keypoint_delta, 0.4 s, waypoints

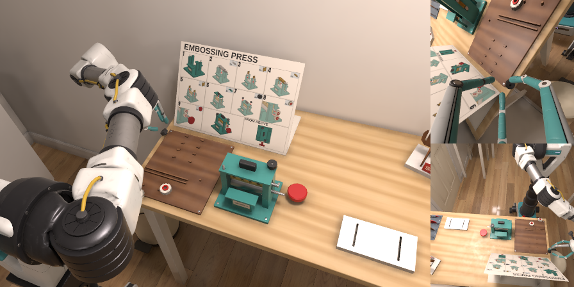R -270 883 887, 54 81 -22, -75 58 32, 40, tips 0 -26 199, 23 13 199, -23 13 199. Base. Camera 936, -7 75 66, 100 9 0

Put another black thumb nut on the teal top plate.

R494501504503497498497503502t500500500i500500500m500500500 B501533500
